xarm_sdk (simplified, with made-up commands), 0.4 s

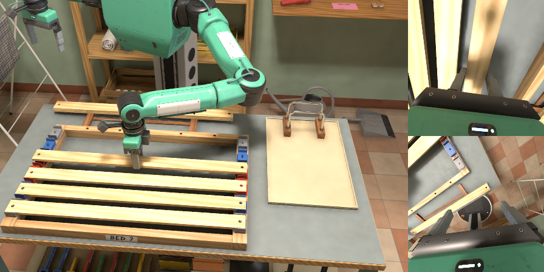R 487 -120 321, 0 0 -100, 0 -100 0, 110. L 609 296 74, 0 0 -100, -92 -38 0, 44. Base. Camera 1377 935 1012, -67 -35 -65, -46 89 0
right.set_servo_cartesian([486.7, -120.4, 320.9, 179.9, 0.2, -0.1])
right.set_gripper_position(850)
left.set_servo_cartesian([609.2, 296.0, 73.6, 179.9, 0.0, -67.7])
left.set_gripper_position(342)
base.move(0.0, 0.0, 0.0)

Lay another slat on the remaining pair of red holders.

right.set_servo_cartesian([486.6, -120.5, 321.0, 179.9, 0.2, -0.1])
left.set_servo_cartesian([608.5, 295.5, 65.5, 179.9, 0.1, -67.6])
left.set_gripper_position(265)
base.move(0.0, 0.1, 0.0)
